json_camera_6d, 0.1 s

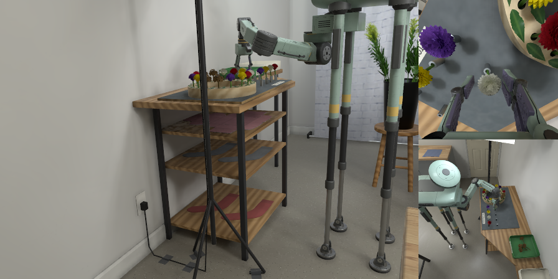R 190 -375 1926, 3 93 38, -97 12 -22, 56. Base. Camera 1130, -6 -96 -28
{"arm": {"position": [0.190, -0.375, 1.926], "rotation": [0.255, 0.358, -0.898, -0.966, 0.125, -0.225], "gripper": 0.056}, "base": [0.000, 0.000, 0.000]}

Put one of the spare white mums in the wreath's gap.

{"arm": {"position": [0.190, -0.368, 1.928], "rotation": [0.255, 0.358, -0.898, -0.966, 0.125, -0.225], "gripper": 0.056}, "base": [0.000, 0.000, 0.000]}
